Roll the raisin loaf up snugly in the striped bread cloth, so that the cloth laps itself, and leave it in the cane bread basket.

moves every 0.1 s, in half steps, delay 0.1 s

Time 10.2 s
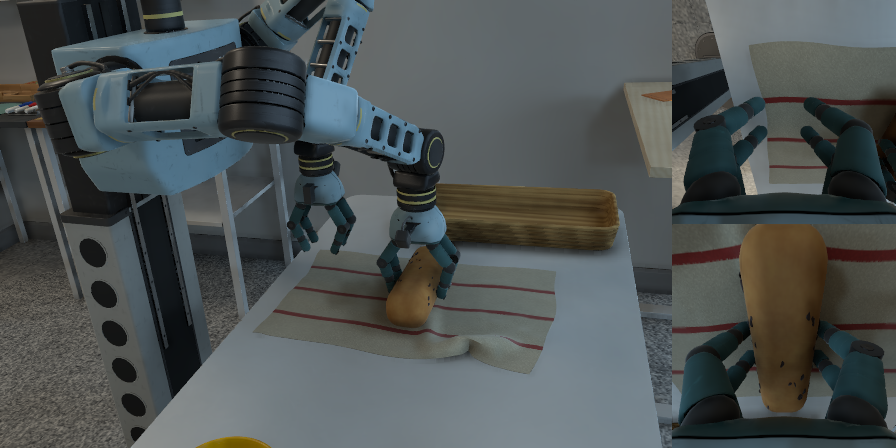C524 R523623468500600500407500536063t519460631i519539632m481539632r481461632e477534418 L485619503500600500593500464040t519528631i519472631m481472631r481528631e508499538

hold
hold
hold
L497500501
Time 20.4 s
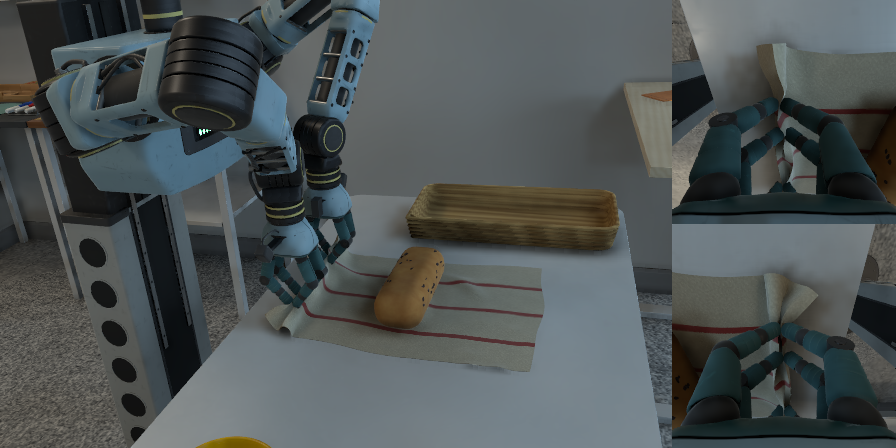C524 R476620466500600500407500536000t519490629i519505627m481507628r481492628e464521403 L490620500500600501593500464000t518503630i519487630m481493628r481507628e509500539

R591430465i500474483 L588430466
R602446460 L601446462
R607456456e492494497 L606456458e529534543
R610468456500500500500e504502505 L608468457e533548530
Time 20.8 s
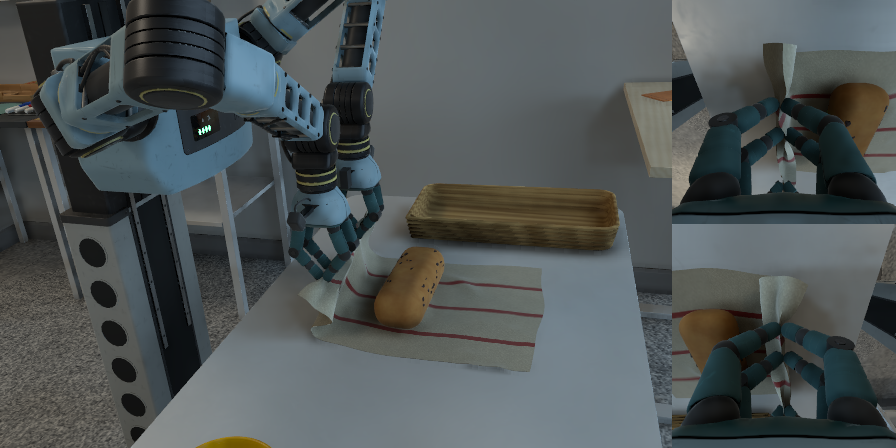C524 R492608460500600500407500536000t519490629i519505627m481507628r481492628e460518400 L506608494500600501593500464000t518503630i519487630m481493628r481507628e513502550

R611478457e515510510 L611478457e533552512
R611492457e525520517 L613492458e534562499
R610508456 L613508458e530564484
R606528458m500471481 L606528461
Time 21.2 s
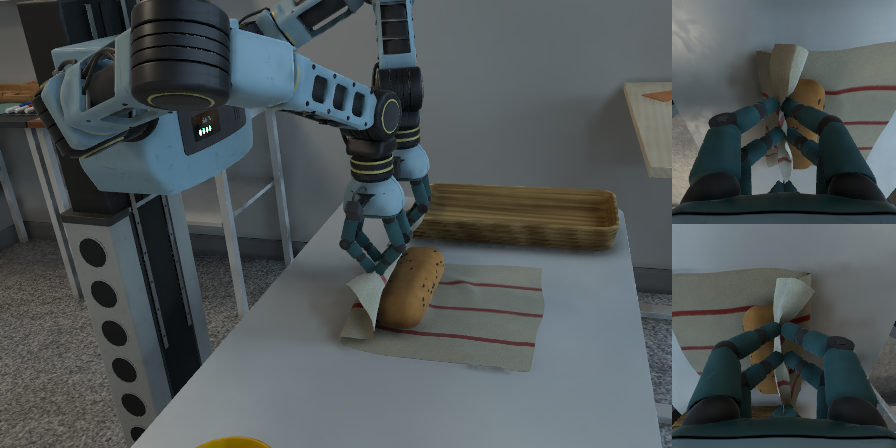C524 R512605452499600501407499536000t519490629i519505627m481507628r481492628e463521402 L525605487499600501593501464000t518503630i519487630m481493628r481507628e519513551

R591546462 L590548467
R547560481 L546562482e517566478
R497566501 L496564502e514552497
R445548521 L444546522e508520517
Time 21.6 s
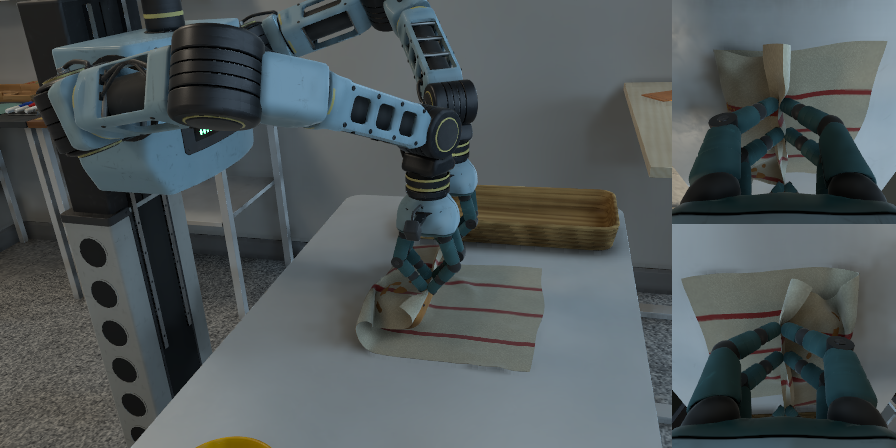C524 R525613446499600501407498536000t519490629i519505627m481507628r481492628e468528405 L539614482499600501593502464000t518503630i519487630m481493628r481507628e522523547

R414524534 L413522533e499484523
R412504534 L412506534
R428502528 L428502528
R457500517 L457502517
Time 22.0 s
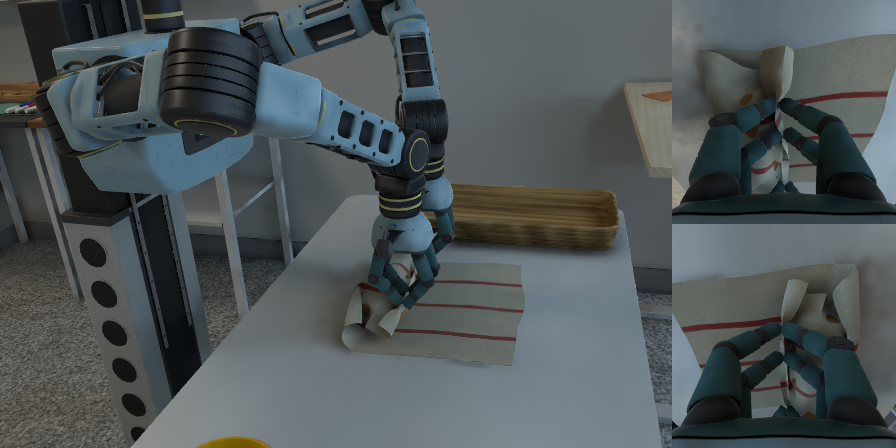C524 R512618451501600500407500536000t519490629i519505627m481507628r481492628e465526402 L526618487501600500593499464000t518503630i519487630m481493628r481507628e521520551

hold
hold
hold
hold
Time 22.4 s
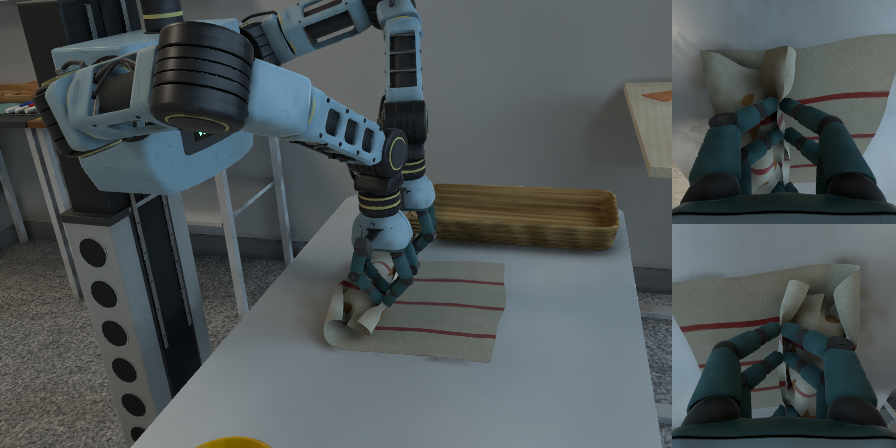C524 R509618453500600500407500537000t519490629i519505627m481507628r481492628e465525402 L523618488500600501593500464000t518503630i519487630m481493628r481507628e521520551

hold
R496502502
R498502503
hold
hold
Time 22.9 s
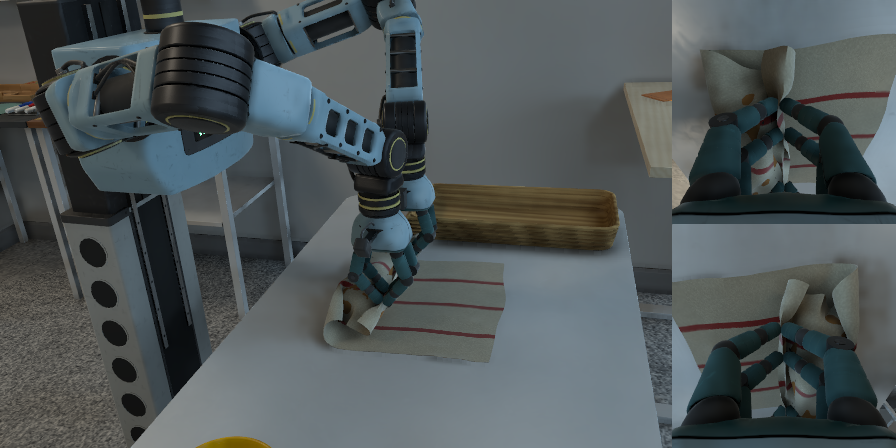C524 R509618453500600500407500536000t519490629i519505627m481507628r481492628e465526402 L522618488500600501593500464000t518503630i519487630m481493628r481507628e521520551

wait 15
R501500498t500519490i500475484m500473482r500528482 L503498499t500477485i500535478m500527482r500474483
R504500498t500511495i500486492m500483490r500518490 L506498499t500488492i500524487m500516491r500485491
R508500496t500498500i500504501m500502500r500500499 L509500497t500506499i500505498m500498500r500502501
R509496497t500491502i500514504m500513503r500489503 L509496497t500517501i500494501m500488503r500513503
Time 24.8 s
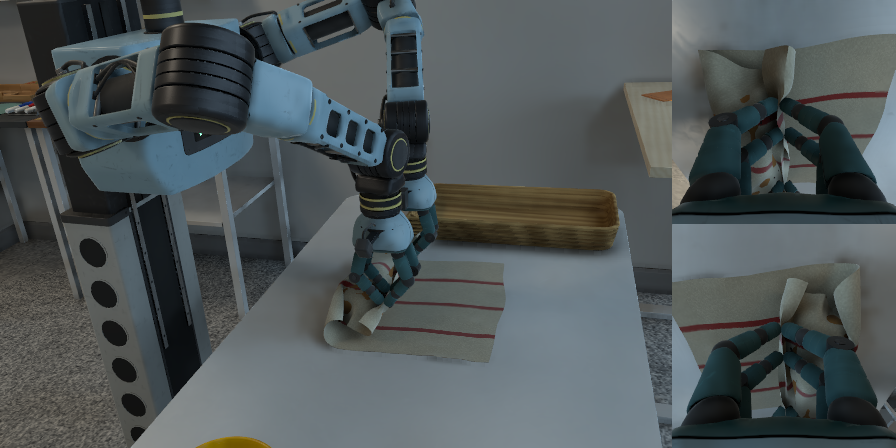C524 R510618453500600500407500537000t519490629i519506627m481507628r481491628e465526402 L523618488500600501593500464000t518504630i519488630m481492628r481507628e521520551

R508476498t500489502i500516504m500514503r500487503 L507478497t500518501i500491501m500486503r500514503
R505452496t500491502m500513503 L504454498498500499500t500515501i500489502r500513503
R496426485t500497501i500506501m500506501r500494501 L491432492498500496500t500505500i500494501m500494501r500506501
R485412468 L478424483495500489500i500498500
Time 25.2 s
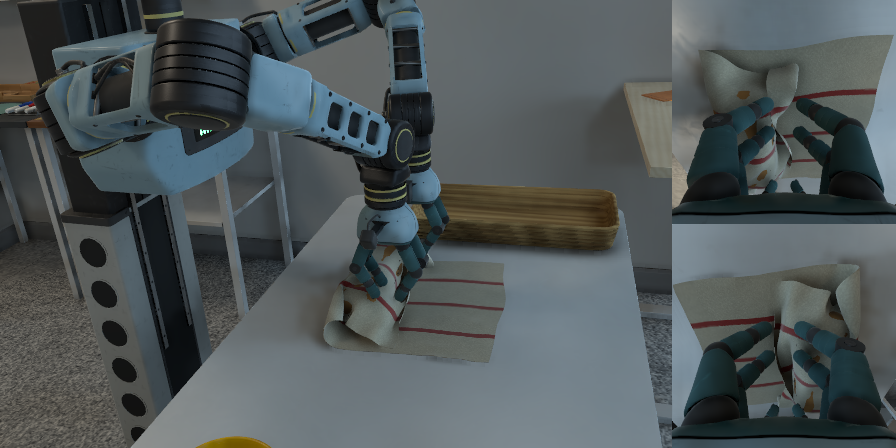C524 R511611452500600500407500536024t519480631i519520631m481520631r481480631e463523401 L524612487501600500593499464026t518522631i519480631m481480631r481520631e520517553

R466420443 L454442471493500478500t500498500
R448438424e419472445 L435466461489500471500
R437456411r500501500e405482441 L423488457486500467500r500499500
R433462406 L420498458485500466500
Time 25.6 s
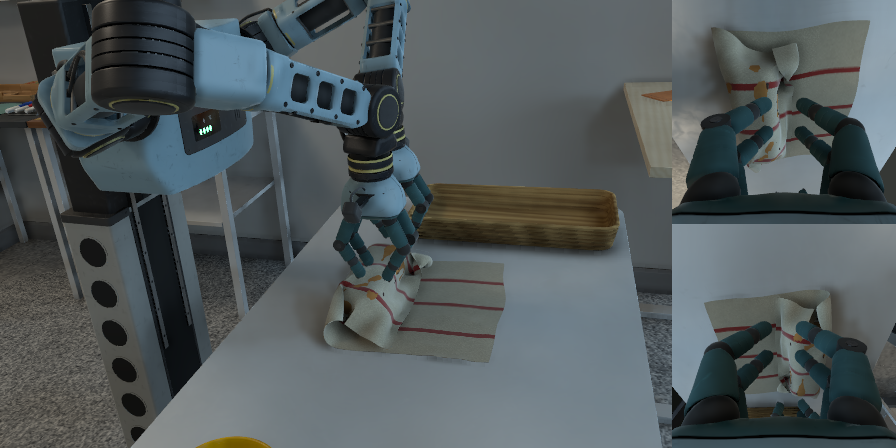C524 R504599440501600501407501536024t519480631i519520631m481521631r481479631e450518392 L515604481517598494592482465024t518520631i519480631m481480631r481521631e516508547

R431464405 L430500465486500471500
R432464408 L446500473488500478500
R432466411e389538457 L467500485e476486460
R438468417 L484500494497500493500e486492478
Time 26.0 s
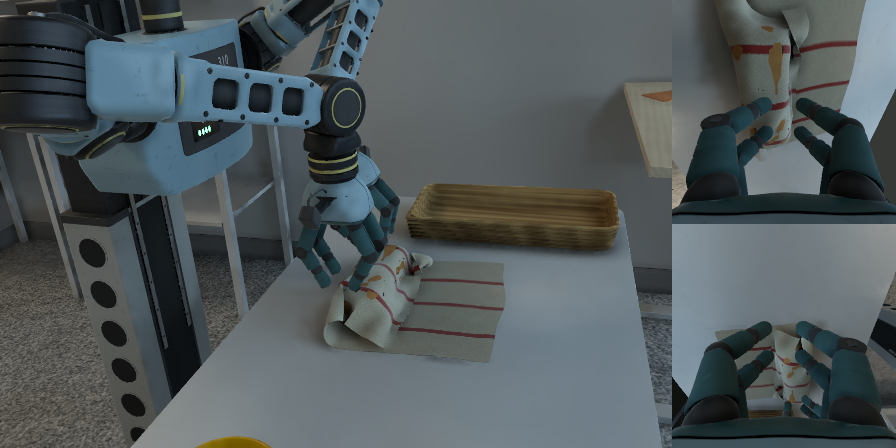C524 R492593423501600501407501536024t519480631i519520631m481521631r481480631e429521382 L506604475531594488588466466024t518520631i519480631m481480631r481520631e510503536

R447472428
R459478443
R475486466
hold
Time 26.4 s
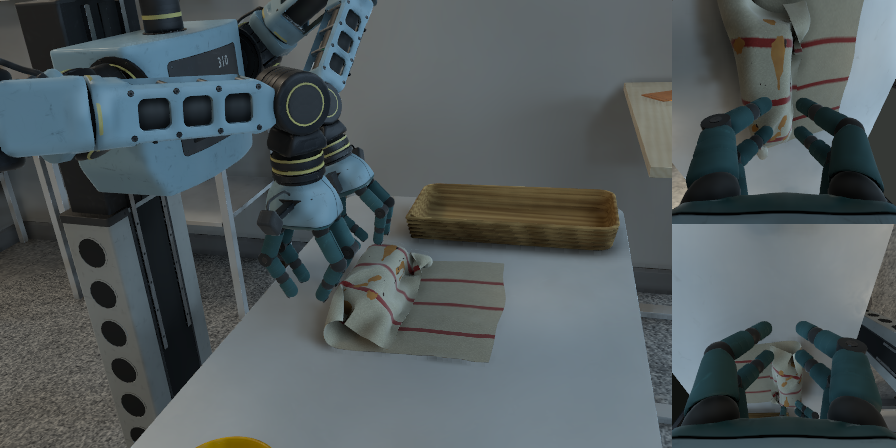C524 R485589412501600501407500537024t519480631i519520631m481521631r481480631e416527379 L505604475532594487588465466024t518520631i519480631m481480631r481520631e509502535

hold
hold
hold
hold
hold
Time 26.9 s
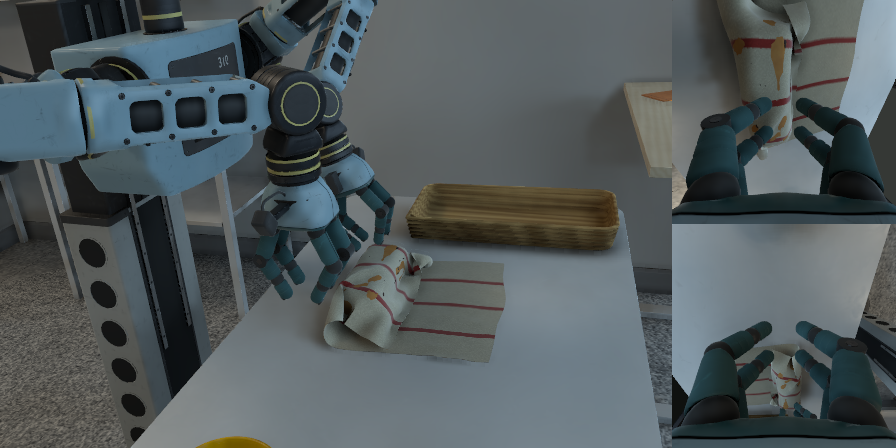C524 R484589411500600500407500536024t519480631i519520631m481521631r481480631e415527379 L505604475532594488588465466024t518520631i519480631m481480631r481520631e509502535

L498498503
hold
L498498503
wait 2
Rt500488500i500512500m500512500r500488500 L497504505t500513500i500488500m500488500r500513500
Rt500476500i500524500m500523500r500476500 L494512506498500496500t500525500i500476500m500476500r500525500
Rt500468500i500533500m500532500r500467500 L492532504495500489500t500535500i500465500m500465500r500535500
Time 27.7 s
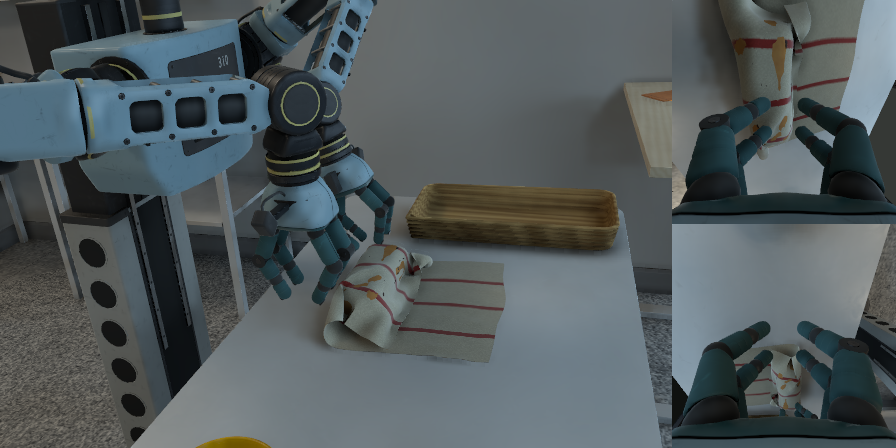C524 R484589411500600500407500536042t519470631i519529631m481529632r481472631e415527379 L505605475533594487587465467043t518530631i519471631m481471631r481529631e509503535

L493552503492500480500t500529500i500469500m500469500r500531500
L495568504491500474500
L495570504489500473500e496554435
Ri500502500 L502558501490500479500e512564457
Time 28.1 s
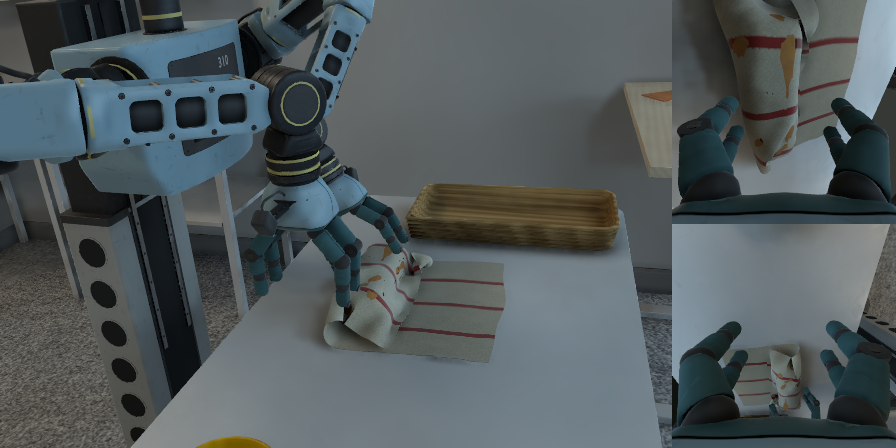C524 R484589411500600500407500536090t519447631i519553631m481553631r481447631e415527379 L504615475545588483582452468101t518559631i519442631m481442632r481558631e507508525

L508542498493500486500t500501500e524564482
L519524493496500492500e528550505
L524510492i500499500e521532512
L523492494
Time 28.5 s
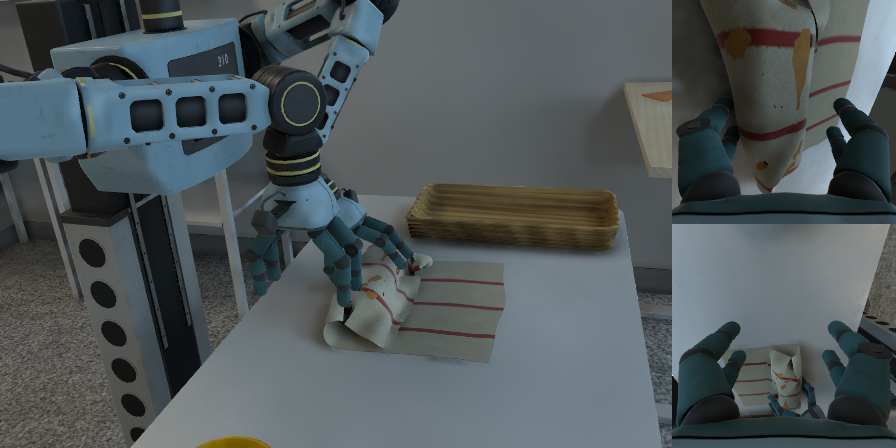C524 R485589411500600500407500536091t519447631i519554631m481554631r481446631e416527379 L507621474550584481579446470104t518560631i519440631m481440631r481559631e511517524

L518478495498500499500
L518466495
L522460493
L531458490500500500500
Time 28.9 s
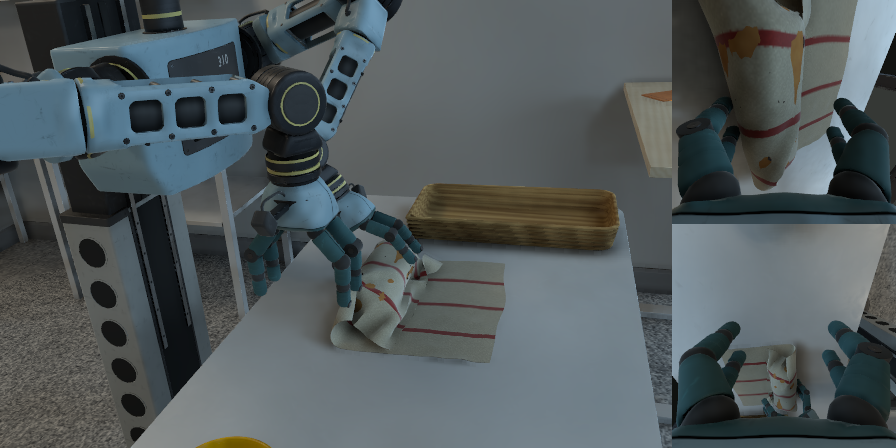C524 R484589411500600500407500536091t519447631i519554631m481554631r481446631e415527379 L511616473550584480579446470104t518560631i519439631m481440631r481559631e512514527

L538458487501500503500
L544460484502500504500i500501500
L550464483501500506500e503480528
L557468480501500506500
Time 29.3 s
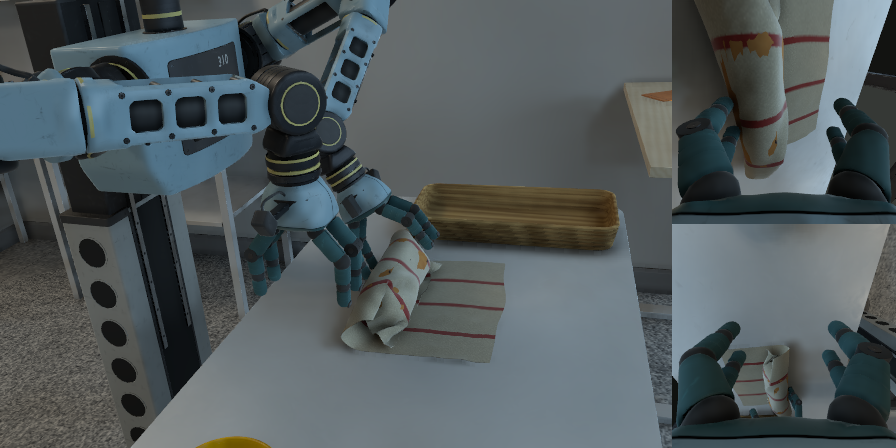C524 R484589411500600500407500536091t519447631i519554631m481554631r481446631e415527379 L518609470548585481580448470104t518560631i519439631m481440631r481559631e513510532

L561472478502500504500
L564476476502500504500
L567480475502500504500
L566488477501500506500
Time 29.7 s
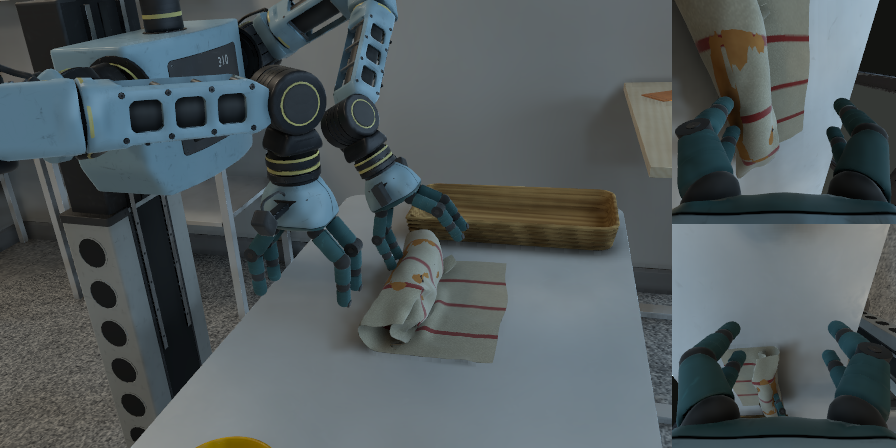C524 R484589411500600500407500536091t519447631i519554631m481554631r481446631e415527379 L529605465545587483582451469104t518560631i519439631m481439631r481559631e514510535

L566494477501500506500
L563500478501500506500
L557500480503500507500e508526491
L538492487502500508500e504516493
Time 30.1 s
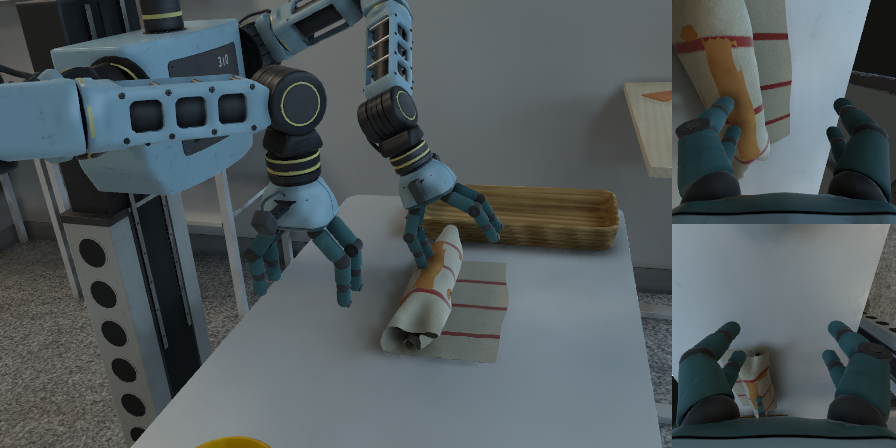C524 R485589411500600500407500536091t519447631i519554631m481554631r481446631e415527379 L541604461541590484584456468104t518560631i519440631m481440631r481559631e516515535

L516484494502500508500
L488482507502500508500
L466488515503500509500
L452502521505500511500
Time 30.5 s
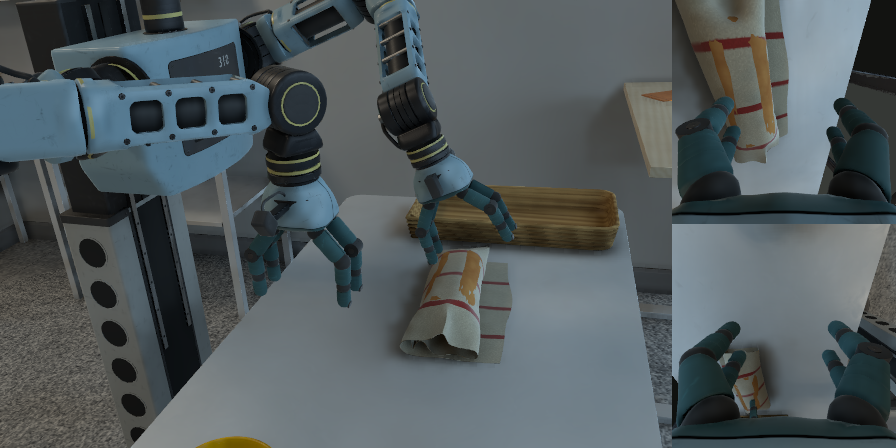C524 R484589411500600500407500536091t519447631i519554631m481554631r481446631e415527379 L541602461536592486586461467104t518560631i519440631m481440631r481559631e516514536

L451512522505500511500
L466512515
hold
hold
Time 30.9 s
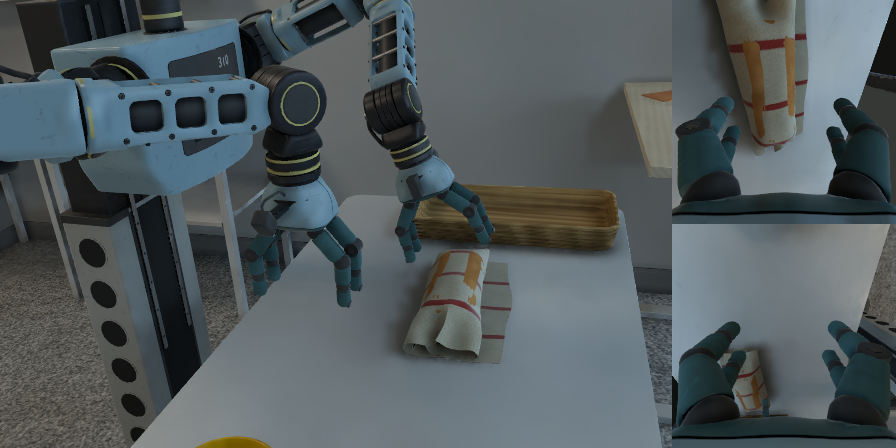C524 R484589411500600500407500536091t519447631i519554631m481554631r481446631e415527379 L534604464532594488588466466104t518560631i519440631m481440631r481559631e516514537

hold
hold
hold
hold
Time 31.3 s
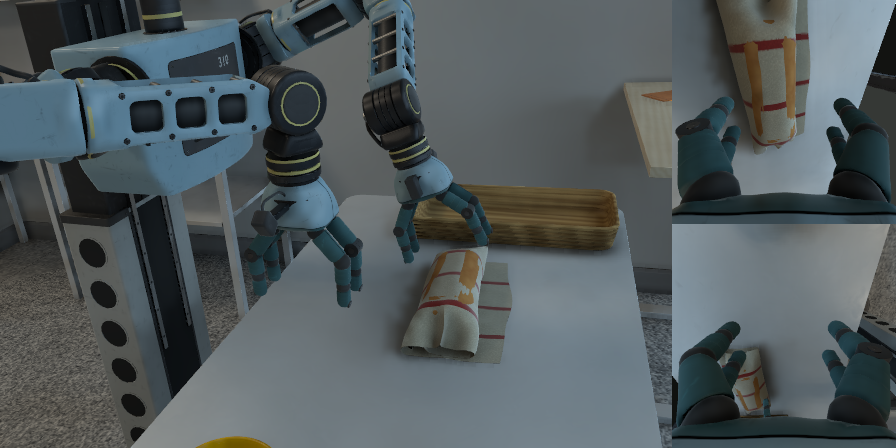C524 R485589411500600500407500536091t519447631i519554631m481554631r481446631e415527379 L534604464532594488588466466104t518560631i519440631m481440631r481559631e516514537

hold
R501498503
hold
hold
R498498503 L498498503
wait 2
L491534499496492488500t500495500i500505500m500504500r500496500
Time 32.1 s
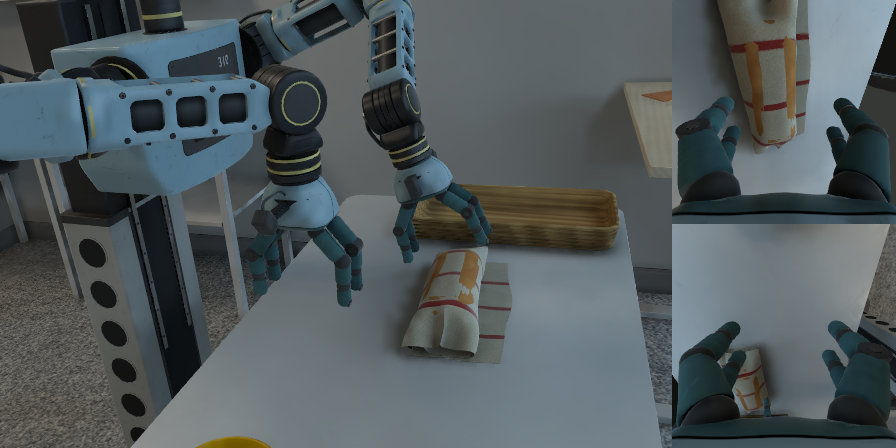C524 R485589412500600500407500536091t519447631i519554631m481554631r481446631e415527379 L534604464532594488588466466104t518560631i519440631m481440631r481559631e516514537

L483566496491486474500
L482584498490488469500i500505500m500504500r500496500e492538444
L487578498489494471500t500496500i500505500m500504500r500496500e504558462
L496562499490498479500t500495500i500505500m500504500r500496500e512562482
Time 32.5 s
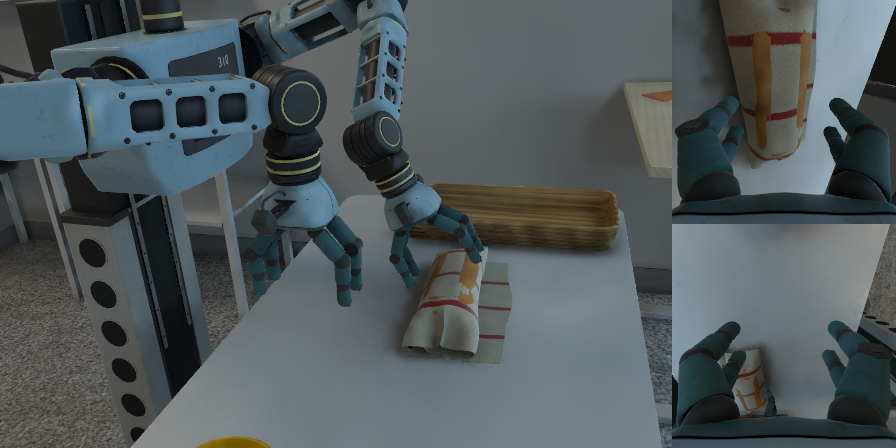C524 R484589411500600500407500537091t519447631i519554631m481554631r481446631e415527379 L532616463547587486583451474093t518555631i519445631m481444631r481555631e515519529

L502544501i500505500m500504500r500496500e513554495
L506526502497500493500t500495500i500505500m500504500r500496500
R499498502 L507514500499500497500t500495500i500505500m500504500r500496500
L507506500501500506500t500495500i500505500m500504500r500496500
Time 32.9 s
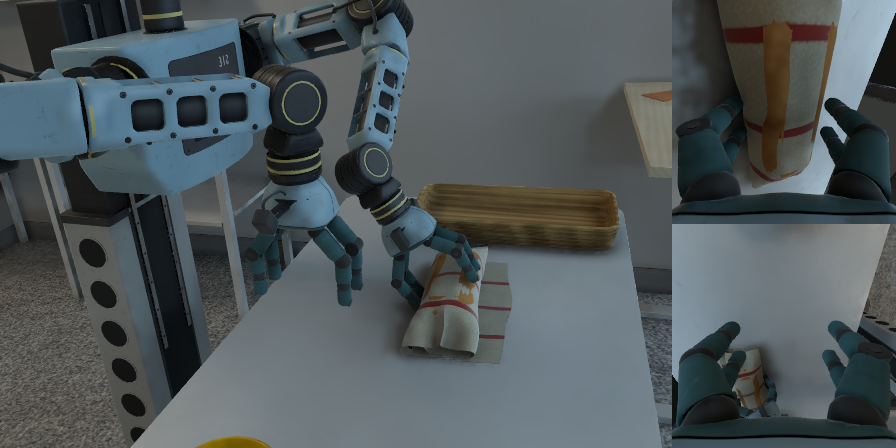C524 R485589412500600500407500536091t519447631i519554631m481554631r481446631e416527379 L533622463552584484581446475081t518548631i519451631m481449631r481551631e517526528

L510500499504500515500t500495500i500505500m500504500r500496500
L513496499508500527500t501500500i500505500m500505500r500496500
L517494497511500537500i500505500r500496500
L518492495512500539500t500501500i500505500m500505500r500496500
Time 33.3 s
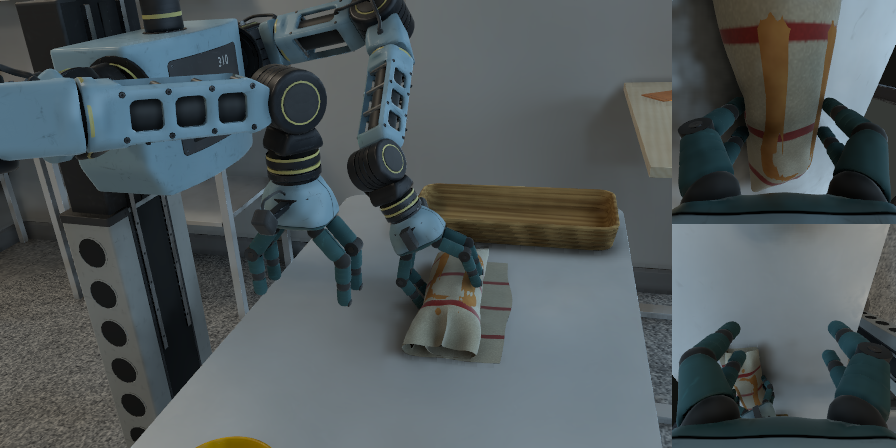C524 R485589411500600500407500536091t519447631i519554631m481554631r481446631e416527379 L535622462540591488587459473075t519547631i519456631m481453631r481547631e518527531

L518492495511500541500i500505500m500505500r500495500
L518490495511500541500i500505500m500505500
L518492495511500541500i500505500m500505500r500495500
L519494496513500542500i500505500m500505500r500499500
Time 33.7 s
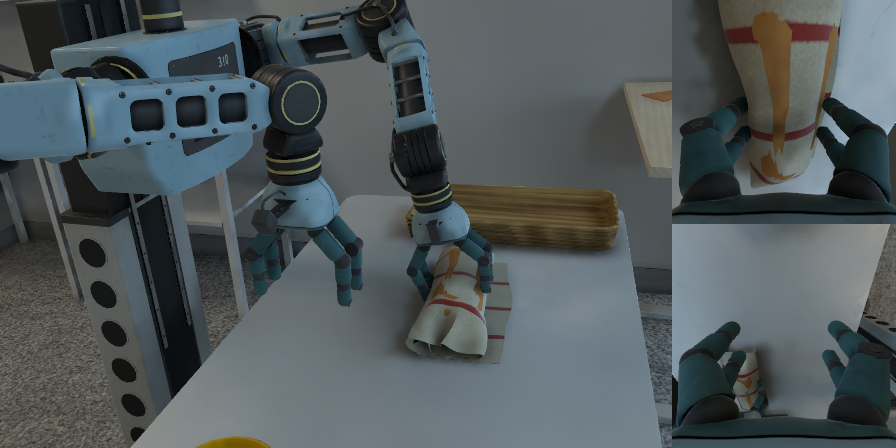C524 R485589411500600500407500536091t519447631i519554631m481554631r481446631e415527379 L538621461516599495594484471073t518548631i519458631m481455631r481547631e520533532

L519494496514500541500i500505500m500505500r500499500
L519496496512500539500i500505500m500505500r500499500
L517498497510500538500i500501500m500505500r500499500
L510498499507500526500m500505500
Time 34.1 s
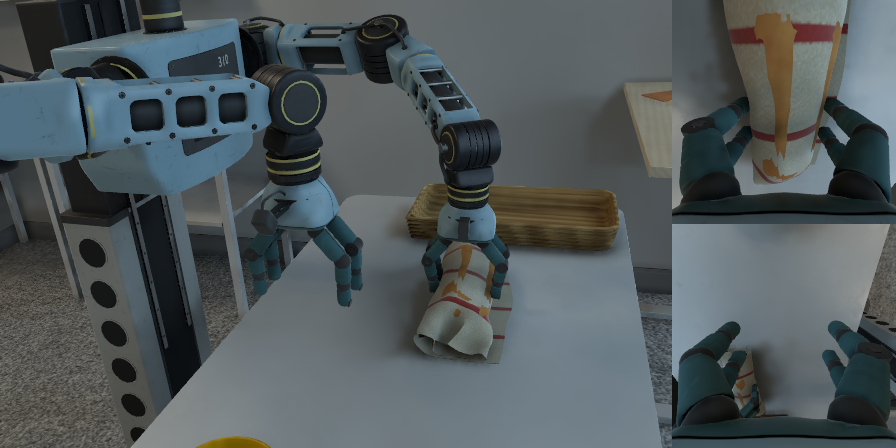C524 R485589411500600500407500537091t519447631i519554631m481554631r481446631e415527379 L541620460491600503595510471073t518549631i519459631m481457631r481548631e517542526

Lt500497500i500504500m500504500r500495501
Lt500493501i500510500m500509500r500489501
Lt500491501i500512500m500511500r500487501
Li500511499
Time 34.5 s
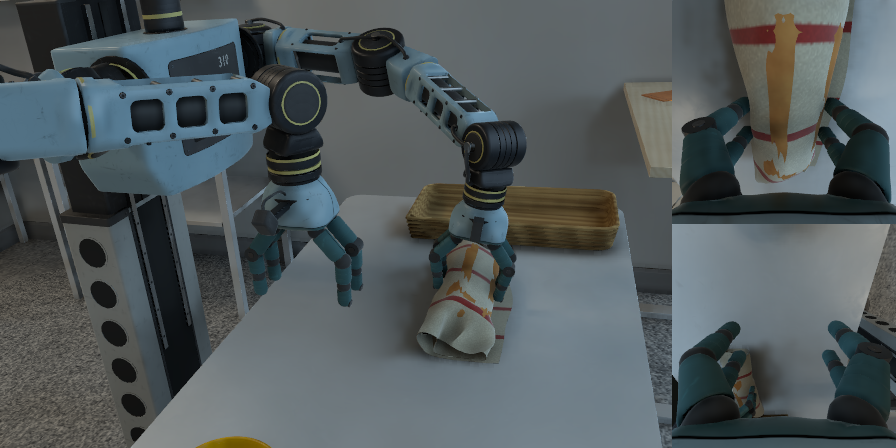C524 R485589411500600500407500536091t519447631i519554631m481554631r481446631e416527379 L541620460485599504595516471072t518548631i519460631m481458631r481548631e516544523

Li500511499
Lt500492500r500487500
hold
hold
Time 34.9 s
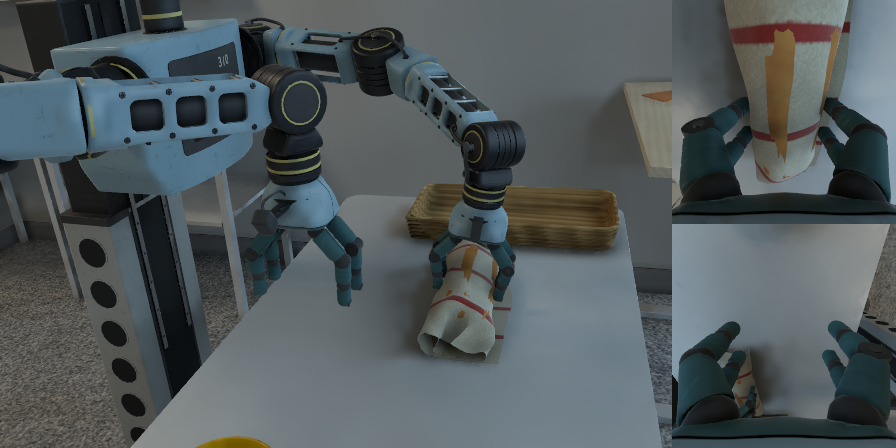C524 R485589411500600500407500536091t519447631i519554631m481554631r481446631e416527379 L541620460485599504595515471072t518547631i519460631m481457631r481548631e516544523

Lm500512499
Lt500492500i500512499
hold
hold
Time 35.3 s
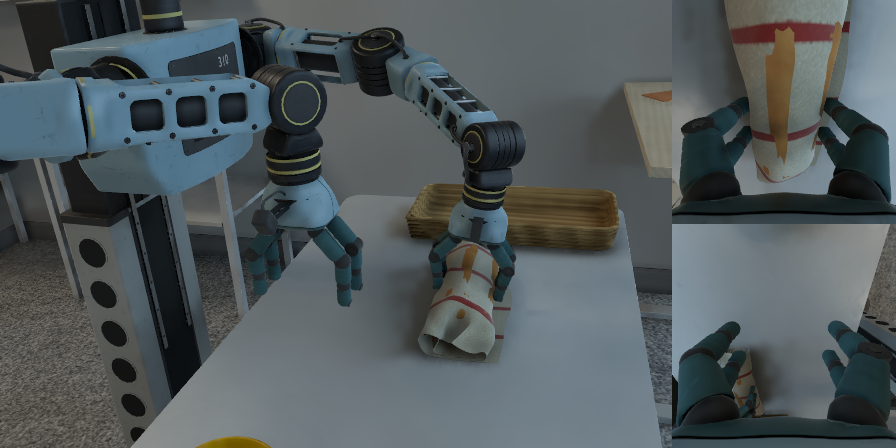C524 R485589411500600500407500536091t519447631i519554631m481554631r481446631e416527379 L542620460485599504595515471072t518547631i519460631m481457631r481548631e516544523

Li500513499
Lr500486500
hold
hold
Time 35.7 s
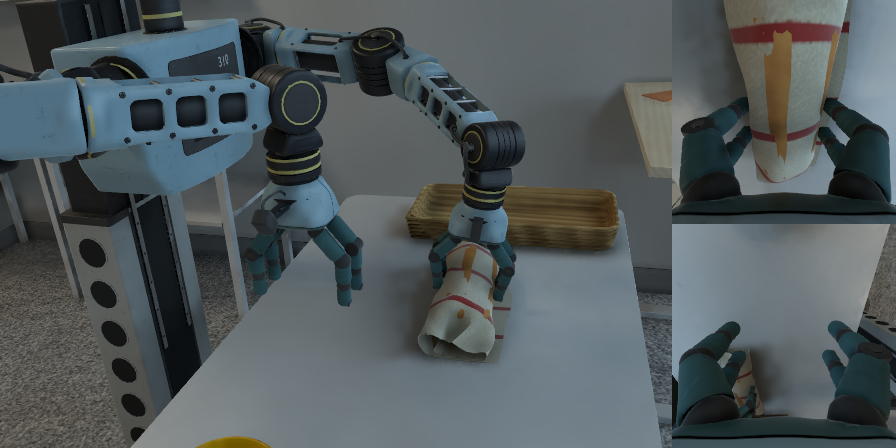C524 R485589411500600500407500536091t519447631i519554631m481554631r481446631e416527379 L542620460485599504595515471071t518547631i519460631m481458631r481548631e516544523

hold
Lt500492501m500513500
L504498501498500496500i500512500m500511500r500487501
L519488496493502481500t500497501i500504501m500504501r500493501
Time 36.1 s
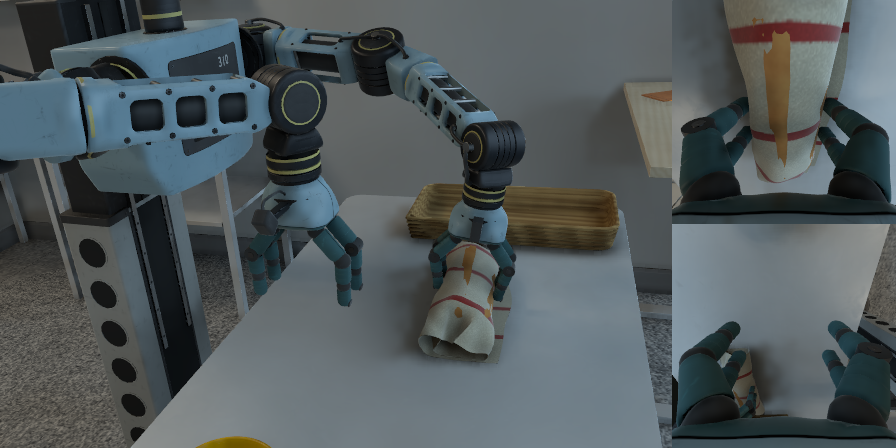C524 R485589411500600500407500536091t519447631i519554631m481554631r481446631e416527379 L542620460486599504595515471071t518547631i519460631m481458631r481548631e516544523

L532476492489502466500t500503501i500493501m500494501r500502501
L540464491486500457500t500506500i500488500m500490500r500506500
L541458489485500454500t500507500i500487499m500488499r500508500
L547454488485500454500m500492499
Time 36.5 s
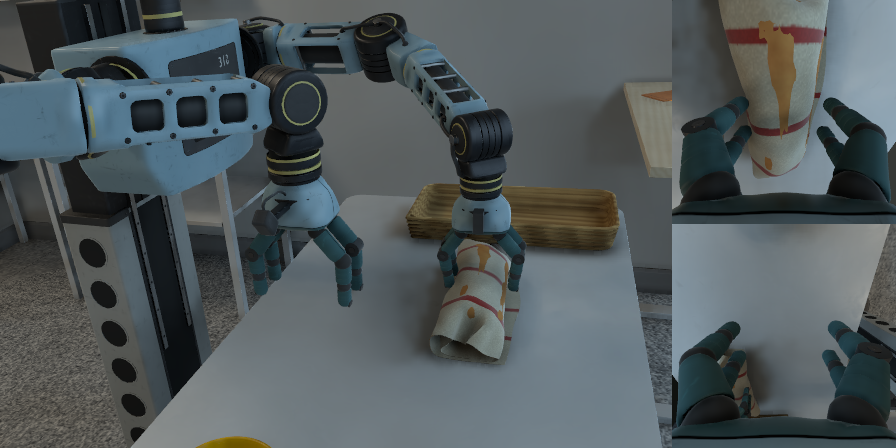C524 R485589411500600500407500536091t519447631i519554631m481554631r481446631e415527379 L549615458509600497595491471085t518551631i519451632m481449631r481550631e518537528

L551454486485500454500
L554456484485500454500i500499500
L557462483486500459500
L560474483490500472500
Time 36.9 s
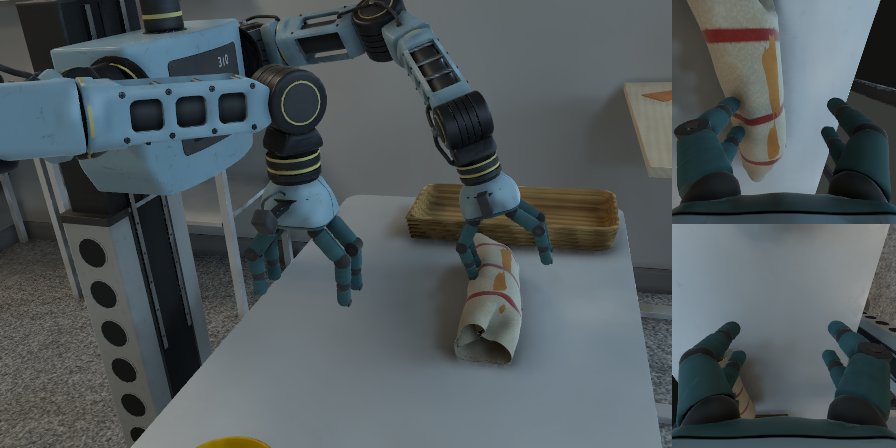C524 R485589411500600500407500536091t519447631i519554631m481554631r481446631e415527379 L559607455535593489589463473091t518553631i519446631m481445631r481553631e518529529

L563486482494500484500
L562496484498500492500m500501500
L548496486499500497500
L519490496503500507500
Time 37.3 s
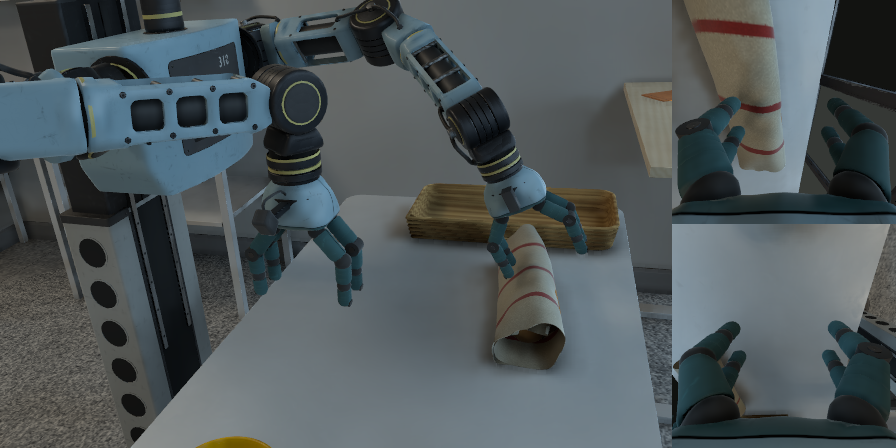C524 R485589411500600500407500536091t519447631i519554631m481554631r481446631e416527379 L570606451541590488586457473090t518553631i519447631m481446631r481553631e516533525

L489490505503500514500
L473500511504500515500
L471510511504500512500
L479510510
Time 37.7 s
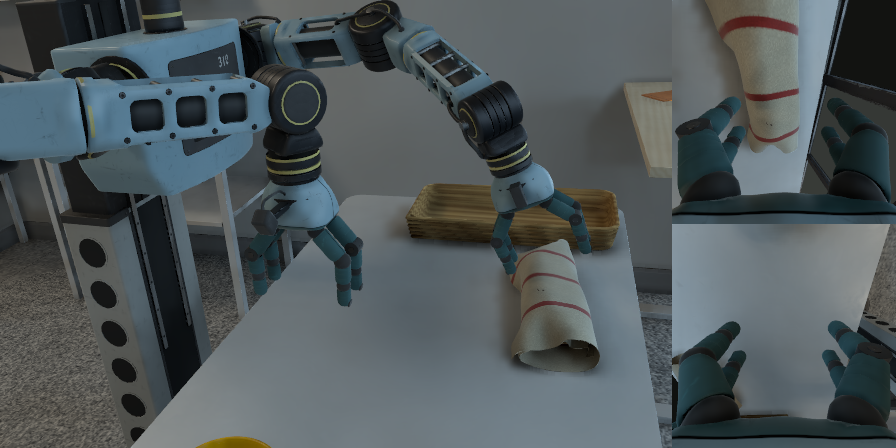C524 R485589412500600500407500536091t519447631i519554631m481554631r481446631e415527379 L567606452534593490589464472090t518553631i519447631m481446631r481553631e516534525

hold
hold
hold
hold
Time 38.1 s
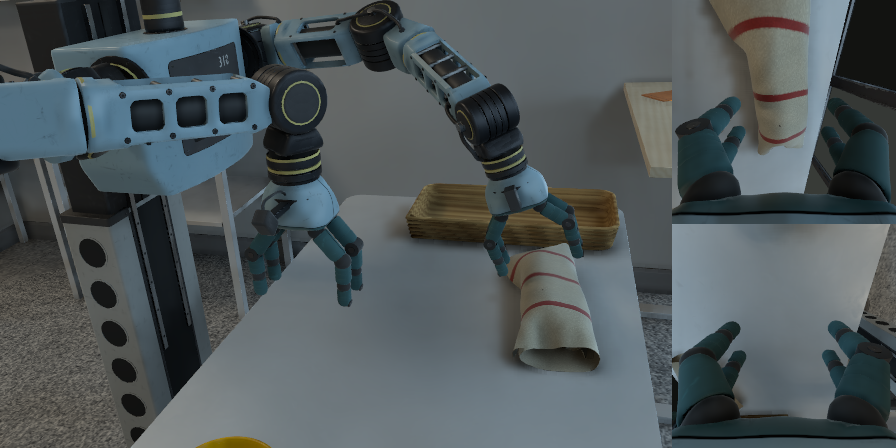C524 R485589411500600500407500536091t519447631i519554631m481554631r481446631e415527379 L566606452533594490590466472090t518553631i519447631m481446631r481553631e516534525

hold
hold
hold
hold
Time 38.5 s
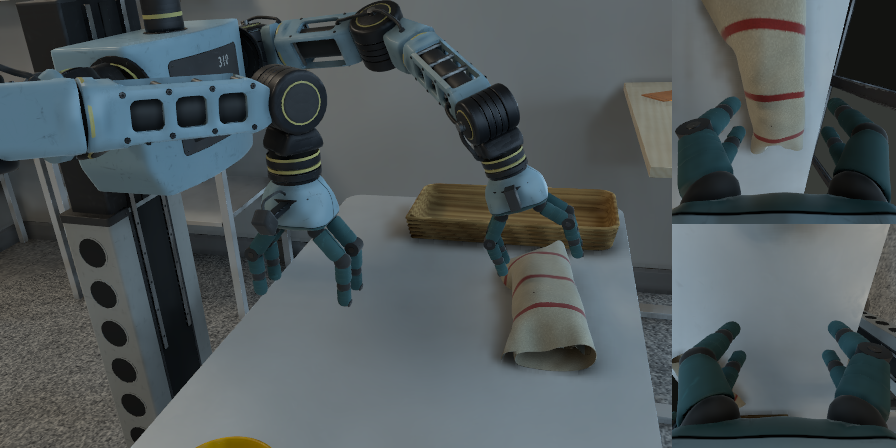C524 R485589411500600500407500536091t519447631i519554631m481554631r481446631e415527379 L566606452533594490590466472090t518553631i519447631m481446631r481553631e516534525

hold
hold
hold
hold
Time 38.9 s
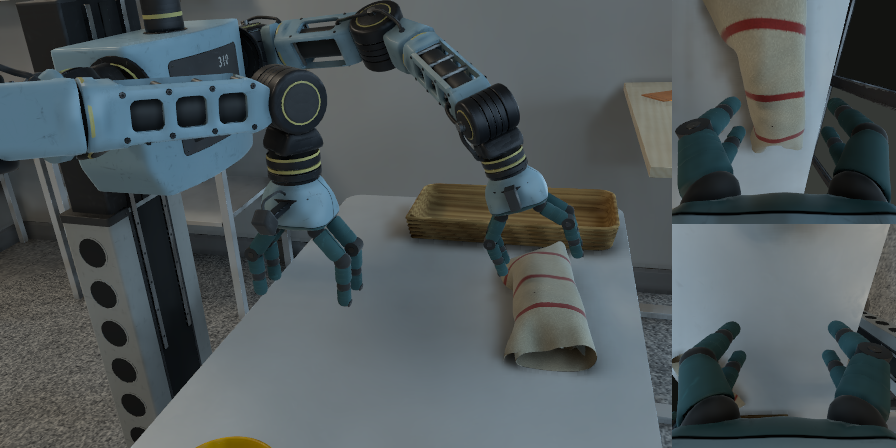C524 R485589411500600500407500536091t519447631i519554631m481554631r481446631e415527379 L566606452533594490590466472090t518553631i519447631m481446631r481553631e516534525

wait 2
L507514507501498506500t500507500i500493500m500494500r500507500
L515530510502494511500
L519548511501494513500
L518554510501494510500
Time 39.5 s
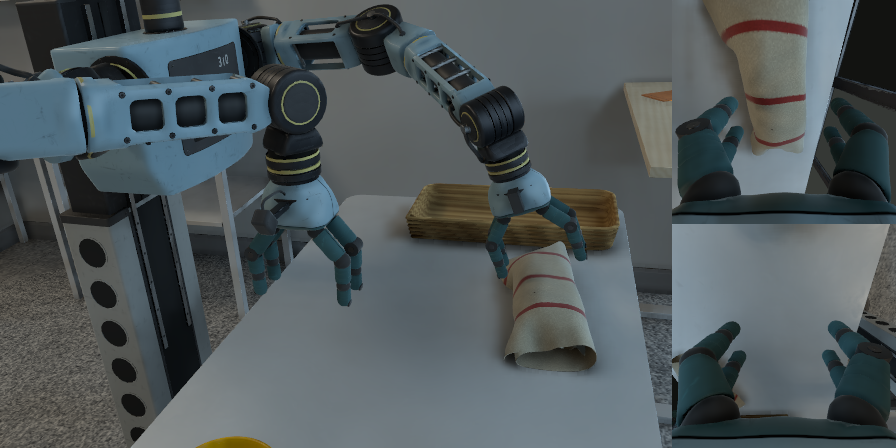C524 R485589411500600500407500537091t519447631i519554631m481554631r481446631e415527379 L567610453529595492592470474102t518559632i519441631m481442631r481559631e515539523

L510560509
L503560507
L498548506
L496534502
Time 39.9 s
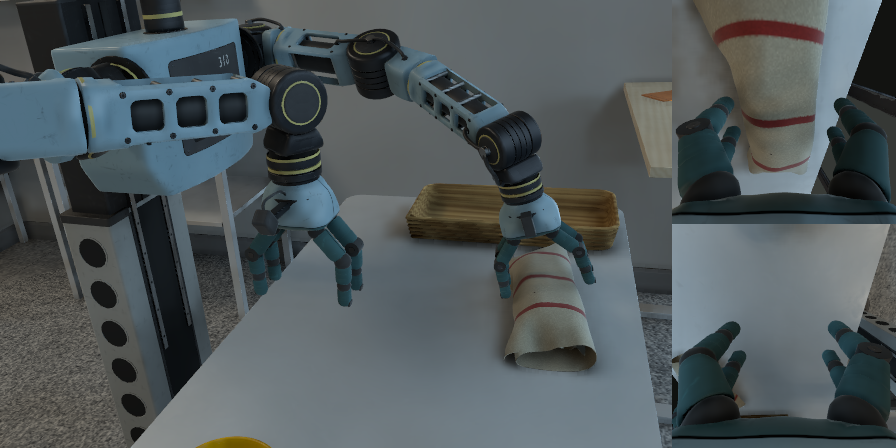C524 R485589411500600500407500536091t519447631i519554631m481554631r481446631e415527379 L569620454526596493593473475104t518560631i519440631m481440631r481560631e513547519

L498516503
hold
hold
hold
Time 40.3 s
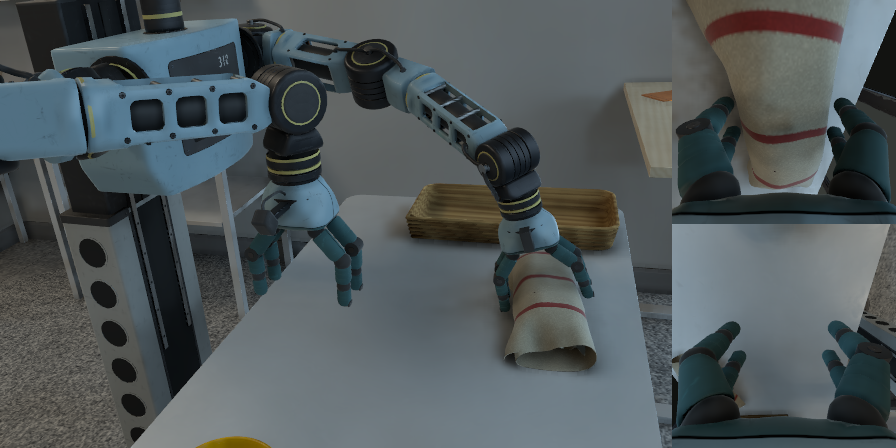C524 R485589411500600500407500536091t519447631i519554631m481554631r481446631e415527379 L569623454526596493593473475104t518560631i519440631m481440631r481560631e512549519

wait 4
L498502503t500496500i500505500m500506501r500495500
L497506505501500498500
L497506505i500505500m500506500
Lt500496500i500505500m500504500r500496500
L498500503i500505500m500504500r500496500
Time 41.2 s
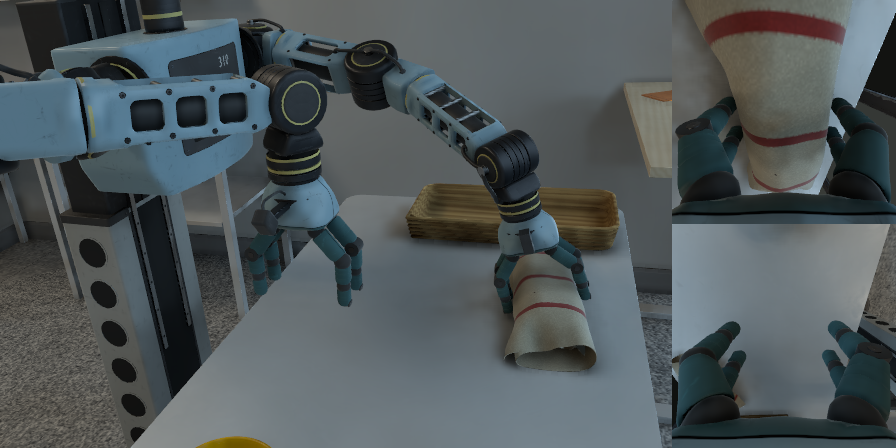C524 R485589411500600500407500536091t519447631i519554631m481554631r481446631e415527379 L569624454527596493593472475095t518556632i519445631m481446631r481555631e512549518

Lt500496500i500505500m500504500r500496500
Lt500496500i500505500m500504500r500496500
Li500505500m500504500r500496500
Lt500496500i500505500m500504500r500496500
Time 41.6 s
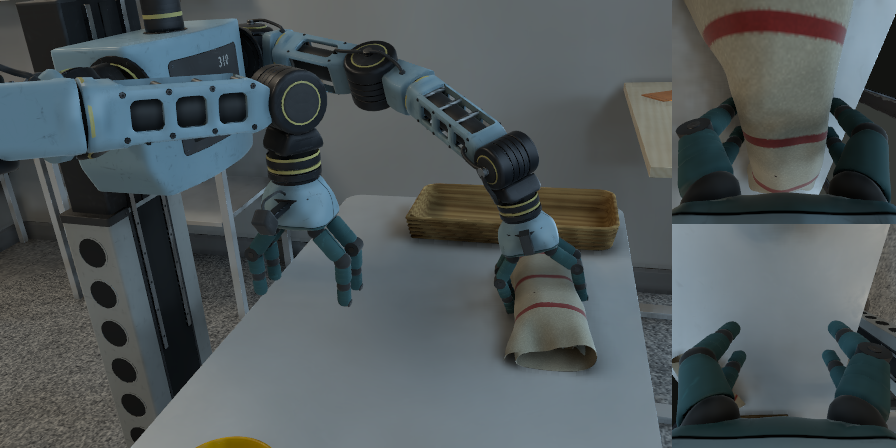C524 R485589411500600500407500536091t519447631i519554631m481554631r481446631e415527379 L569625454527596493593472475085t518551632i519450631m481450631r481551631e512549518

Lt500496500i500505500m500504500r500495500
Li500505500m500505500
Lt500496500i500505500r500495500
Lt500496500i500505500m500505500r500495500
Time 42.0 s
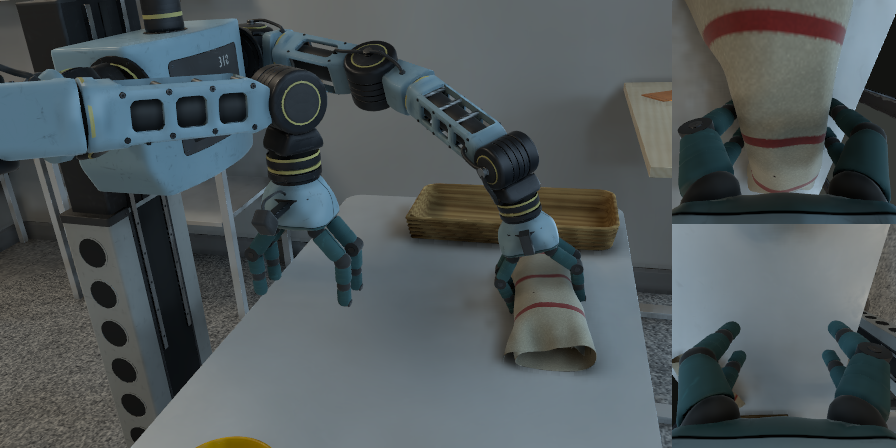C524 R485589411500600500407500536091t519447631i519554631m481554631r481446631e415527379 L569625454527596493593472475077t518547631i519454631m481454631r481549631e512549518

Lm500505500
Lt500496500r500499500
Li500505500
Lm500505500
